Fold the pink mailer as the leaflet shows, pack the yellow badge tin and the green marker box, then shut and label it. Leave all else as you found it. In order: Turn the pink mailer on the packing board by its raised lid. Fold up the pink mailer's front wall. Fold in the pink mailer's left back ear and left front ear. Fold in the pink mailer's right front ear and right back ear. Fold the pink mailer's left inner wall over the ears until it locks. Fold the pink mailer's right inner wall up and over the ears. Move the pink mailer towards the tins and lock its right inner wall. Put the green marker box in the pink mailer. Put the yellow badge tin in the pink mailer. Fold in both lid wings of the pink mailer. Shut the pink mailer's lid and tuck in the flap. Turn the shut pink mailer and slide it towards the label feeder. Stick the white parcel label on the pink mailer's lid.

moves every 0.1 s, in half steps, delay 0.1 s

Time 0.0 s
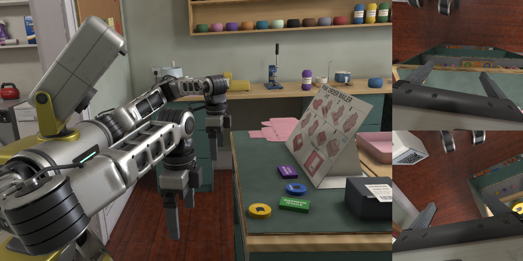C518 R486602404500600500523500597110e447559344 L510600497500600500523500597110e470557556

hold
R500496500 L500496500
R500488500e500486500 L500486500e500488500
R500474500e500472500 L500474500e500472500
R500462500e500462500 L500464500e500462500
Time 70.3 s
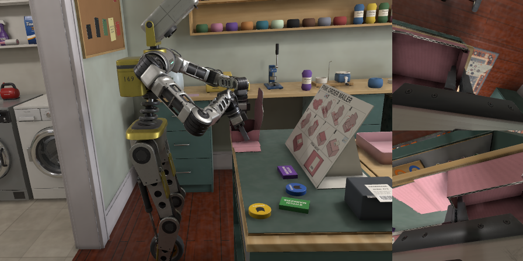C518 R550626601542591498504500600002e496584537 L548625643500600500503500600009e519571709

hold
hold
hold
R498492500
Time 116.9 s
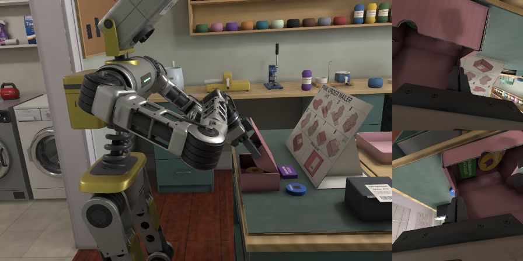C518 R541602488562578495510499600002e498566419 L548607525591540496503503600002e489589599

R488516501499498476500 L494512501500500478500
R496506500501500492524
hold
hold
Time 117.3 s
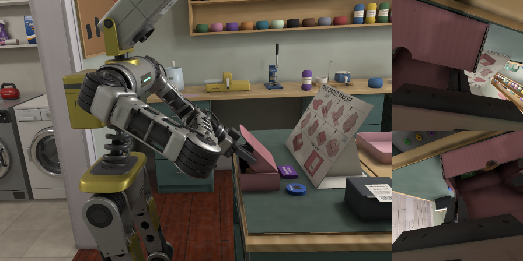C518 R539606488577564494509498600019e496571419 L547610526598521495505503600002e484592600

L500500500500498500500
R498496496498500502500
R478478480498496516500
R462462466496492533505
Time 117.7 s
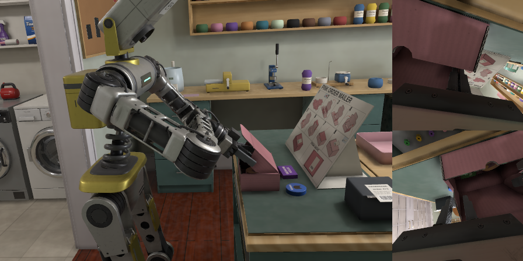C518 R538605488577564494509498600026e496571419 L547610525597522496504503600002e484592599

R476458460487476546500
R498460466480460553511
R512458479476446553500
R515454488473438549508
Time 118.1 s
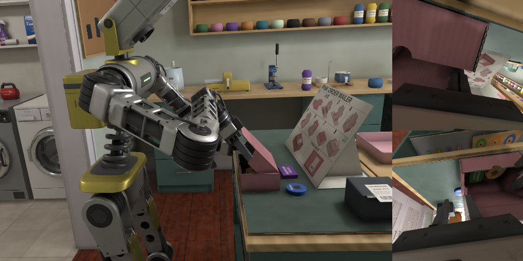C518 R533597480554584499490507599037e495560410 L547610525597522496504502600002e484592599

R512454499472432541500
R511456511475428533509
R512460521478424523500e526454531
R513464527483422514508
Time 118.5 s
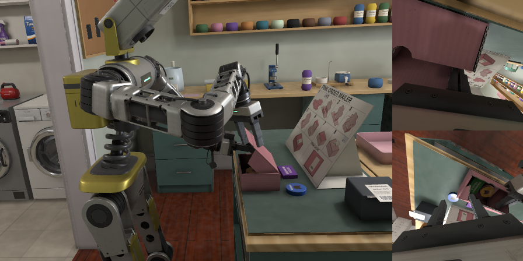C518 R537587480524597500440515579054e500548413 L547610526597522496504502600002e484592599

R511468531485426512500
R512474535487432509500
R514490553490446505500
R514506569494460503504
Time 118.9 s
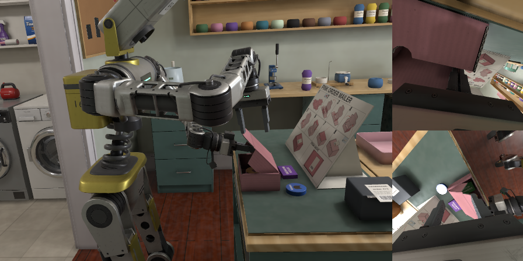C518 R539579486515599499407514533062e505541421 L547610526597522496504502600002e484592599

R514514571496470500500
R511516561496478498500
R506524540498488498500
R502532518500496500500
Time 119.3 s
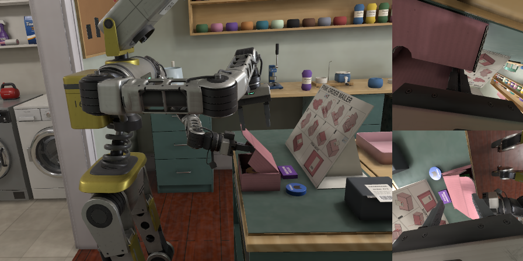C518 R542582501513599499401513508066e509541435 L547610526597522496504502600002e484592599

R493536507502498504500
R486538504501500506497
R488542503501502508500
R492544503501502508490
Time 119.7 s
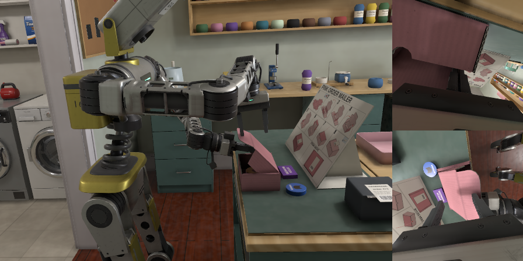C518 R541588504511599499401511506065e510544437 L547610526598521496503502600002e484592599

R498540502501500510500
R502534500501500510486
R498526500501502512500
R496516498501502510500 L500500498
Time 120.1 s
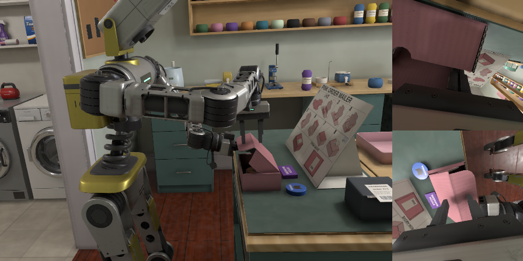C518 R539596504502600500400502505042e509549439 L547610526598521497503502600002e484592599

R494512499501500506500 Le506494503
hold
hold
hold
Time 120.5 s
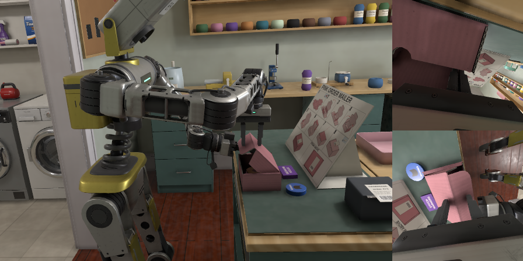C518 R539597504497600500400497506041e509550439 L547610526598521497503502600002e485592599

L500500498500502502524
hold
hold
hold
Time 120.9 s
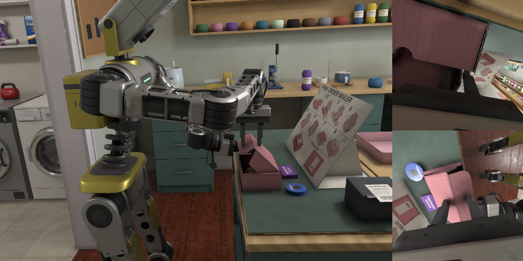C518 R538598504497600500400497506042e509550439 L547610525598521496504502600026e485592599

L474496505
L427490512
L422488537498500502500
L460490573497502508500e470452576
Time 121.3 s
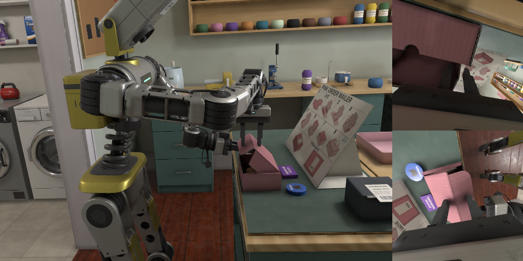C518 R538598504497600500400497506042e509550439 L539609526597522496504502600026e482593601

Re500492498 L502494576496504521503e481430583
L527500545492510539500e490436559
L534502516489512549500e509440541
L533500508490514551503
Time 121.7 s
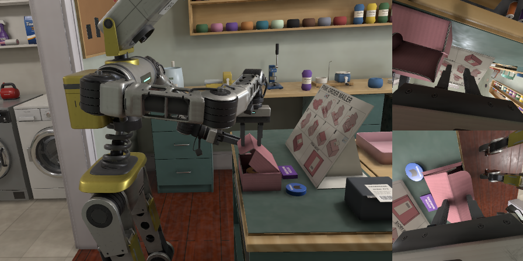C518 R538598504497600500400497506042e509549439 L537607540592538491507507599029e477581616

L533502508490514553500
L533504508490514553500
L533504506488512554503
L538506500488512556500
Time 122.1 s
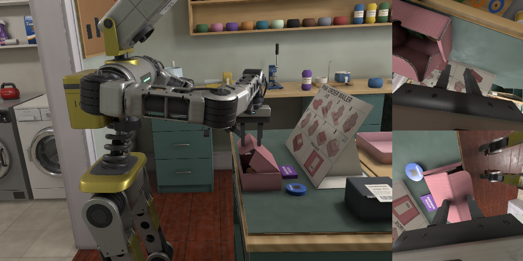C518 R538598504497600500400497506042e509549439 L544607541569569478513519597032e482567622

L542508493488514558500
L544510483486516558503e555512456
L549512470488514556500
L550516460488514554500
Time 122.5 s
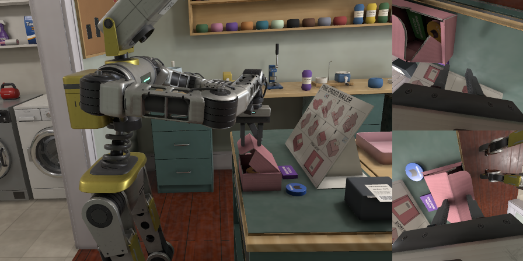C518 R538598504497600500400497506042e509549439 L554608540533588465511533594038e492565616

L548518459489512547500
L542518461490510541500
L538518464492510537500
L525520453495508529503
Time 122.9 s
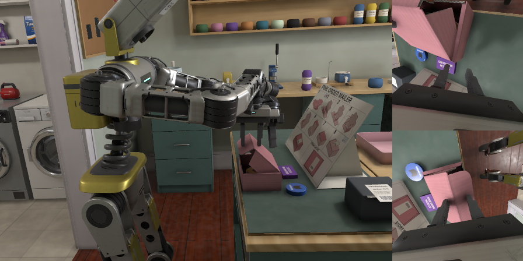C518 R538598504497600500400497506042e509549439 L564612531496590456506544589038e508567597

L505526437
L493530432
L491528437
L489520453
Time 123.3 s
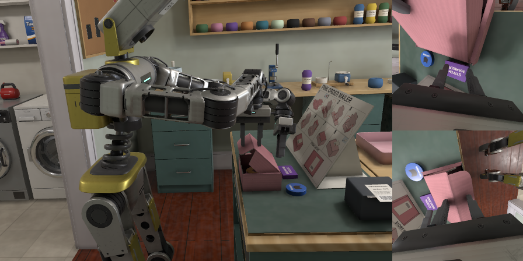C518 R538598504497600500400497506042e509549439 L566617518482587454504547588041e514568581

L483510478
L481506492
L481504496
R502506500499500494497 L486504498
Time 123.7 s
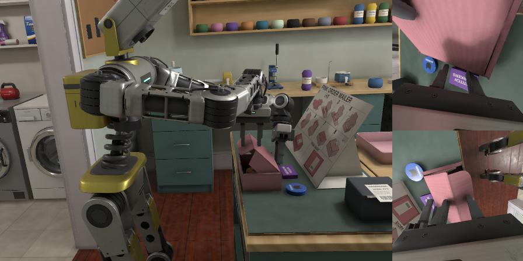C518 R538598504497600500400497506042e509549439 L563619512483587454504547588041e514571579

R498510502500498482500 L488504497
R496518502498496468494
R496524500497498458495
R494526501499500454497
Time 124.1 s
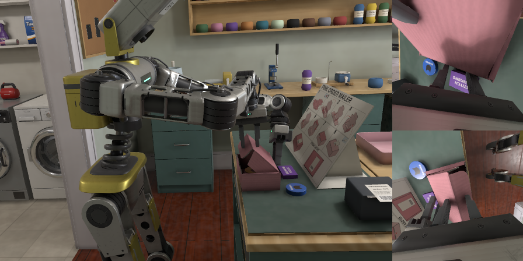C518 R538599505510600499401510503035e509550437 L561620511484587454503547588041e513572580

R494524501499502456500
R494524499500502460500
R496524498500500466500
R496522500501500472500
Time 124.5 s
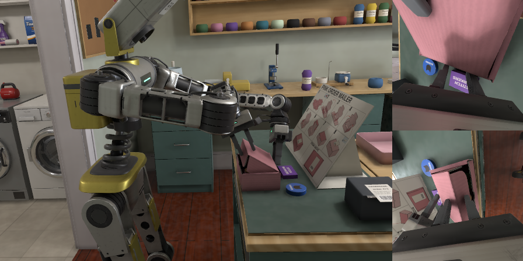C518 R536604505540591498409540503033e508552434 L561620511484587454503547588041e513572580

R496522500499502474500
R494522499499502492503
R492518499500500522500
R490512499501500544510
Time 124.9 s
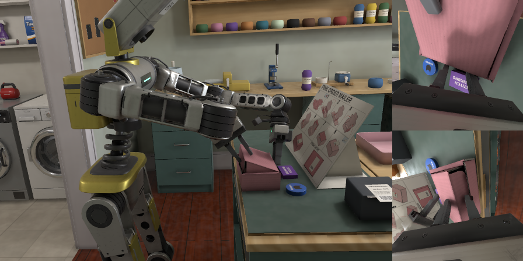C518 R534609505553584498416554503036e507555434 L561620511484587454503547588041e513572580

R486512500502502554500
R484508500504502552508
R482510500503500550500
R486512500502500540500
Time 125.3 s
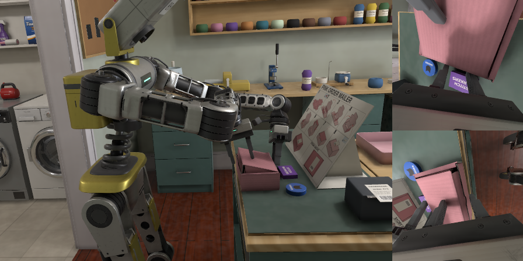C518 R532611505520598499402520504055e507556434 L561620511483587454504547588041e513572580

R492516501501500524500
R496518500499500510500
R498516500
R498510500
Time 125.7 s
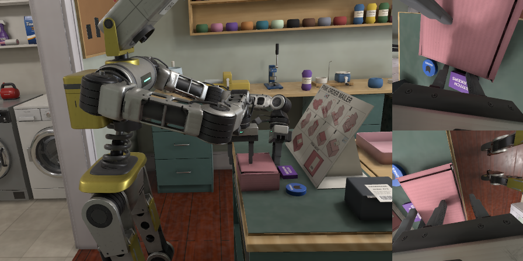C518 R530614505500600500400500504055e507558436 L561620511483587454504547588041e513572580

R498506500
hold
hold
hold
R503482490504518500492e500488484 L521492526500514498500
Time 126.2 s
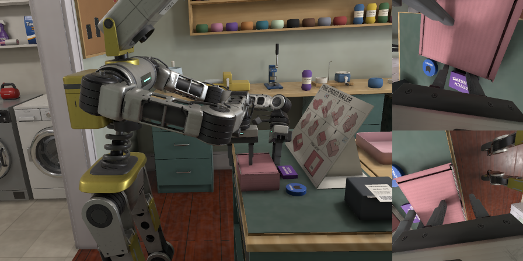C518 R530615505501600500400501504055e507558436 L561620511483587454504547588041e513572580

R510462477506540499477 L538486552501530494504
R518468466510562497500 L529486561503548490500
R519488458512576497485 L509492561504566485506
R521496455514582496500 L503494564506574483500
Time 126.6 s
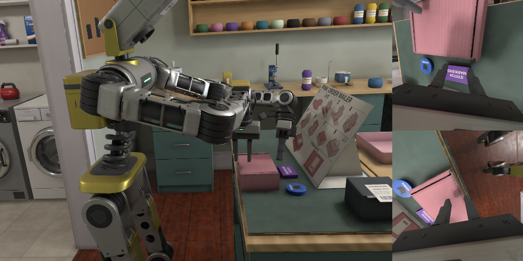C518 R532610501502600504405501531032e506557430 L566618520477589459525546586045e516567578

R521496455513582494490 L499496563506574481505e509472507
R521498455511582495500 L486500552504574483500
R521498455512580497495 L468504542504572483506
R521506455512576497500 L453510527504568483500
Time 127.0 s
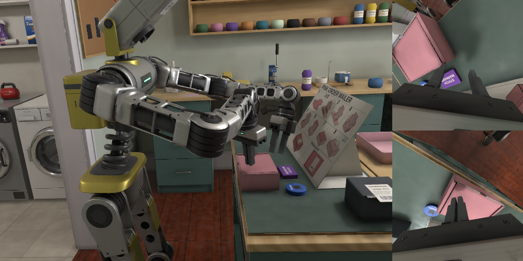C518 R537609491511599510442498581003e501560419 L565617533471593478572536559054e517562579

R521516457510572495500e479512470 L442514519504564485504
R518526466510560497500e481512476 L440514507505558487500
R513534474508546497500 L442514500505550489500
R509548487504526498500 L447514492503538494500
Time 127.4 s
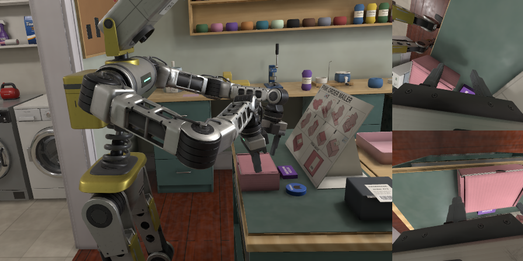C518 R541612482519598510491491599000e496563413 L553619538476597494595525518064e513564589

R504554500 L452512483502526496500
R501540510 L470510481500512498500
R500518516 L490506481
R500506514500500500500 L500502484
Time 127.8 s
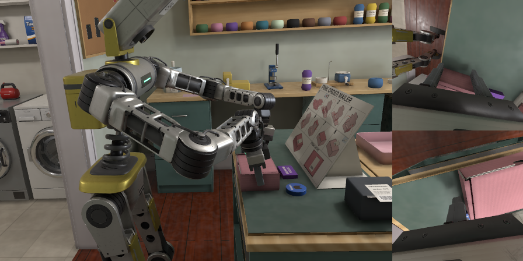C518 R542622481521597510502490599000e494568413 L543622535480598500598520498064e511566592

L501500488
R499500490 L500500480
R499498472 L498500466
R499498458 L497500452
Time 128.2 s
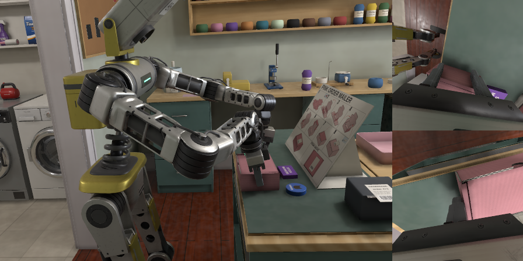C518 R542623481521597509502490599000e494568414 L543622532479598501598521498064e512567589

R498500450500498500500 L496500444
R500500444500496500500 L493500438500496500500e515498456
R503498439500492500500 L491500435500494500500
R505498437500490500500 L488498431500490500500
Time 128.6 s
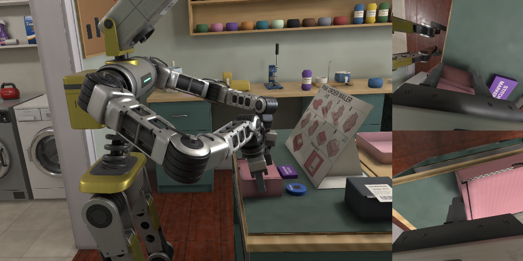C518 R542623470521597510501490599000e489567406 L542622520479598501598521500064e515567581

R509500435502486500500 L484498429498486500500
R515500436502480500500 L482500428498482500500
R519500439500474500500 L478500428500476500500
R526498445500468500500e490478483 L472500429500468500500
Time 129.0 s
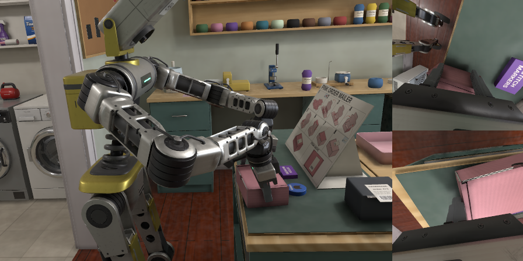C518 R544623456520597512490489599000e483564398 L539622506479598498597521510064e516569570

R533498450500462500500 L468500429498462500500
R538500460500454500500 L464500430498456498500
R541500471500448500500 L462500430498450500500
R544498483500442500500 L462500428498442500500
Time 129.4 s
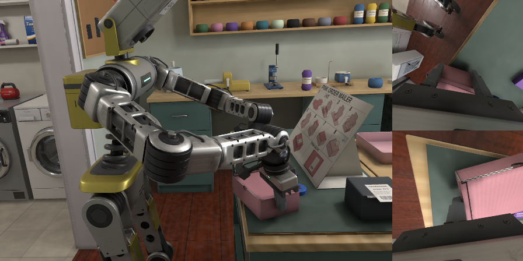C518 R551623444515597517463490592000e482561396 L532622491481598493591520537064e516572561

R546498495500438500500 L462498426500438500500
R543500509500434500500 L466498427500436500500
R541500522500432500500 L470498429498434500500
R534500532500434500500 L476498432498434500500e487510457
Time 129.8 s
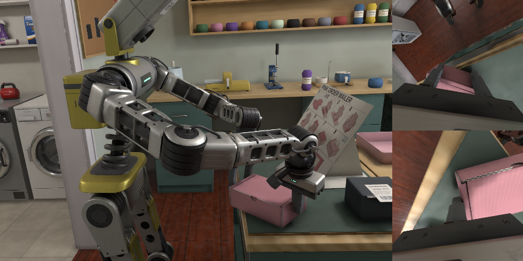C518 R561622442506597522426490566000e491561404 L524623475486598485565520573064e513576552

R526500537500438500500 L483498437498438498500
R518500536500444500500 L492500447500446498500
R512500535500454500500 L497500458500456500500
R507500523500472500500 L501500476500474500500
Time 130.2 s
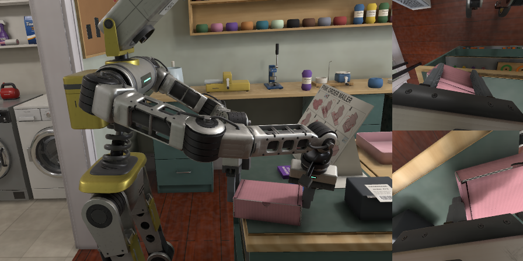C518 R567622448495597522404489526000e500560418 L519622462494598480526520594064e510578543

R503500510500488500500 L503500492500490498500
hold
L504500500500500500500
hold
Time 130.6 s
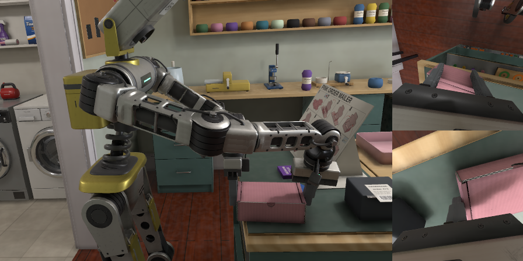C518 R568622451493597522402489514000e503559423 L519622458497598480514520597064e508578540

R498500502
R500492502 L498492502
R516458502 L483458510
R532420498504504500512 L472424519498502500460
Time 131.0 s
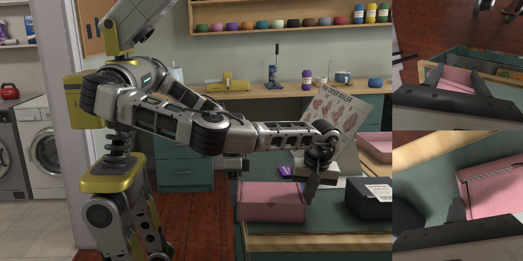C518 R568622451493597522402489514000e503559423 L519622458497598480513521597064e508578540

R525404485515522504500 L485418530494500501460
R511408469528542513519 L511430541492498501460
R505416455538556516500e490470461 L533438561484496504469e520492572
R503422451544564517512 L542446574480494504500e514498591
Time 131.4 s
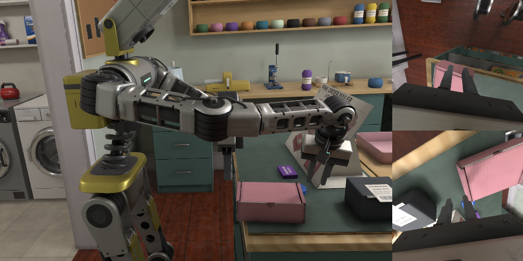C518 R573603448493594534406483528028e505551424 L516605464497597476513525596022e512576546

R502432449548568519500 L528468551486496502500
R500444450548568519500
R500464448548568519500
R502480447546568519500
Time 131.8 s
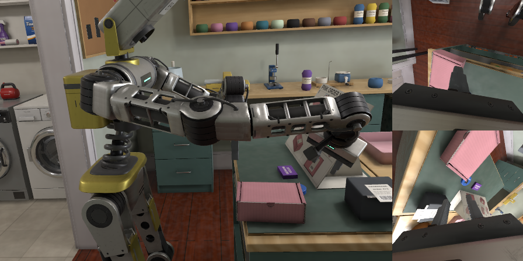C518 R574588437507576565433456559040e499550411 L522598475497594466510535593000e514575559

R503490451546566519500
R503496453546564517500
R503516453542562517500e426542452
R501536456540558518500e429540462
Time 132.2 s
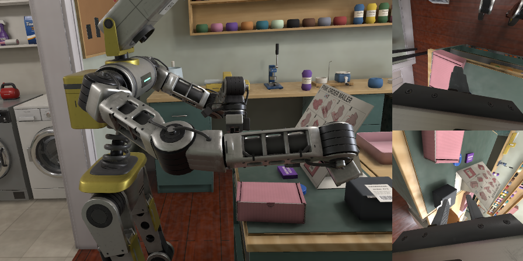C518 R574585426535553577474426562040e484559397 L522598475496594466510534593000e514575558

R502550460540554516500e435540473
R502556462536552512500e442542482
R502556464532548513500
R500550468529542511500
